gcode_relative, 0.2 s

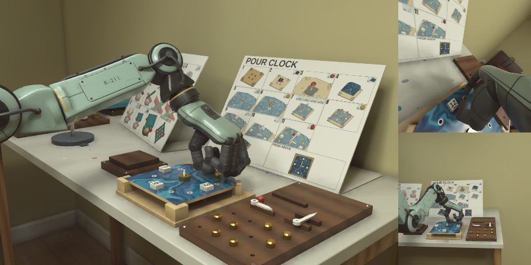R 686 100 859, -1 2 -100, 74 -68 -2, 8, tips 22 37 129, 25 75 131, 8 53 83, -13 49 75. Camera 397 -686 1164, 29 93 -24, 95 -30 0

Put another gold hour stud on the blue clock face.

G91 G1 X0.0 Y0.0 Z0.5 A0.0 B0.0 C0.0 S7.9
M100 (middle) 0.0 -0.2 4.5
M100 (ring) 0.0 0.0 1.0
